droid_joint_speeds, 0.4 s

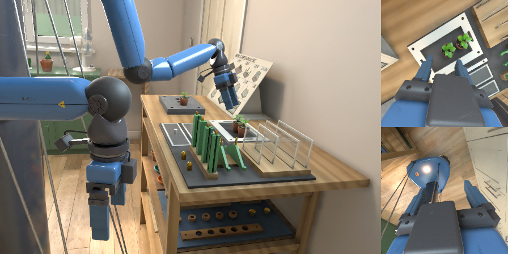R joints 7 -34 131 0 -96 -7, 225 -235 45, 0 0 -100, 0 -100 0, 94. L joints 35 10 101 21 -96 -54, 502 417 114, 39 -16 -91, -39 -92 0, 57. Torso joints 831. Base. Camera 374 -694 393, -2 94 -33, 100 5 8

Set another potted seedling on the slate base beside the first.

[0.00, 0.00, 0.00, 0.00, 0.00, 0.00, 0.00, -0.09, -0.01, 0.00, -0.03, 0.05, 0.08, 0.40, 0.000, 0.000, 0.000, 0.000]
